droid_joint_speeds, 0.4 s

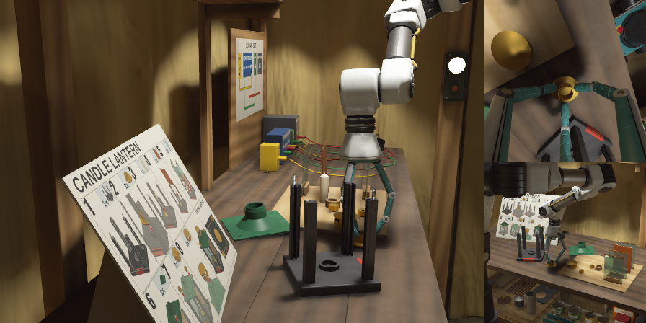R joints 84 32 -122 108 77 -54 -40, 480 -77 37, -5 9 -99, -50 86 11, 35, tips 0 -23 199, 21 12 199, -21 12 199. Torso joints 491. Camera 513 933 402, 21 -95 -22, -98 -21 0

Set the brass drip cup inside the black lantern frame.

[-0.01, 0.00, 0.00, -0.01, -0.01, 0.01, 0.00, 0.88, 0.000, 0.017, -0.001, -0.009, -0.005, 0.000, 0.015, -0.009, -0.001, 0.000]
